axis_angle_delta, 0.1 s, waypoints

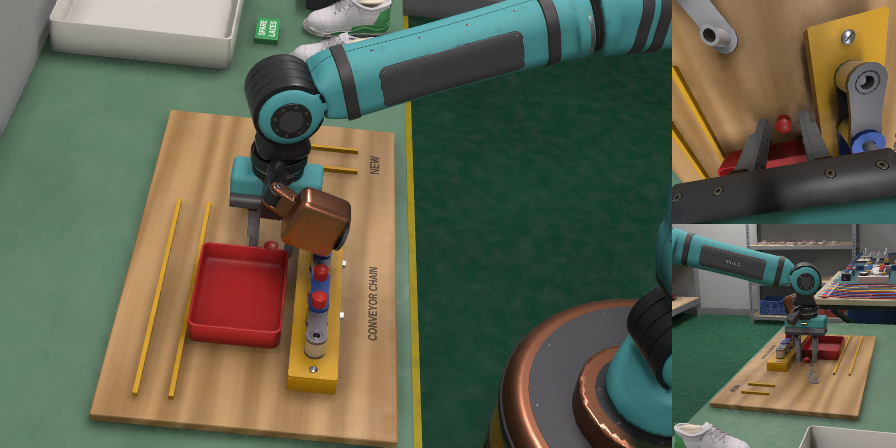R 730 -95 29, 0 0 -100, -92 39 0, 34. Camera 1132 929 972, -33 -70 -63, -93 35 10

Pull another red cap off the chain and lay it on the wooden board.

position: -0.7 1.4 5.5; rotation: 0.35 0.26 -0.90 0.9
